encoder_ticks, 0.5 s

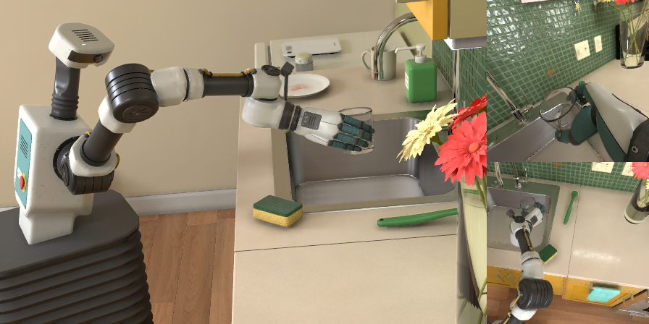R joints 5 139 94 -117 35 -33, 639 -476 1057, 84 7 -54, 19 -97 17, 67, tips 15 8 124, 20 90 125, 3 90 125, -13 88 122, -27 83 111. Torso joints 132. Camera -239 -1871 1769, 36 83 -42, 90 -43 -10
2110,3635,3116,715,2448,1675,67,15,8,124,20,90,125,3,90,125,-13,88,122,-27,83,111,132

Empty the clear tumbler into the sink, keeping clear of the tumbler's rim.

2102,3660,3133,613,2448,1540,52,17,41,118,20,72,124,4,79,124,-13,83,122,-28,86,109,132
